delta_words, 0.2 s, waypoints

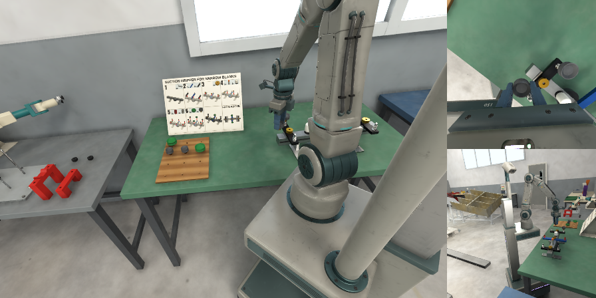R 184 477 722, -1 100 1, 63 0 77, 35. Base. Camera 1451, -6 63 77, 100 9 0

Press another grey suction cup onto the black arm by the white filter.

R right 36 up 2 near 11 tipaway 0 close 34 B500500500
